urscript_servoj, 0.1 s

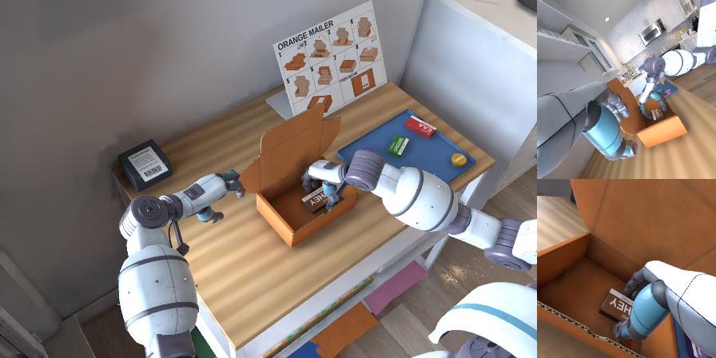R joints 36 16 -31 109 3 -84 35, 672 -63 830, 1 0 -100, 100 -1 1, 66, tips 22 14 154, 30 100 155, 6 99 155. L joints 57 50 -36 87 120 -68 -71, 705 233 1004, 8 -49 -87, -12 86 -50, 55, tips 21 -21 153, 30 -95 155, 6 -96 154. Torso joints 518. Base. Camera 102 578 1996, 48 -38 -79, -61 -80 1
servoj([0.6234, 0.2810, -0.5437, 1.8953, 0.0483, -1.4644, 0.6027]) # right
rq_move(114) # right
set_thumb([0.022, 0.014, 0.154]) # right
set_index([0.030, 0.100, 0.155]) # right
set_middle([0.006, 0.099, 0.155]) # right
servoj([0.9952, 0.8734, -0.6327, 1.5151, 2.1013, -1.1825, -1.2381]) # left
rq_move(138) # left
set_thumb([0.021, -0.021, 0.153]) # left
set_index([0.030, -0.095, 0.155]) # left
set_middle([0.006, -0.096, 0.154]) # left
set_torso([0.518])
set_base([0.000, 0.000, 0.0000])

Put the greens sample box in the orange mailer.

servoj([0.6541, 0.2739, -0.5309, 1.9412, 0.0652, -1.5411, 0.5898]) # right
rq_move(108) # right
set_thumb([0.021, 0.014, 0.154]) # right
set_index([0.030, 0.102, 0.155]) # right
set_middle([0.006, 0.102, 0.155]) # right
rq_move(137) # left
set_thumb([0.021, -0.020, 0.153]) # left
set_index([0.030, -0.096, 0.155]) # left
set_middle([0.006, -0.096, 0.155]) # left
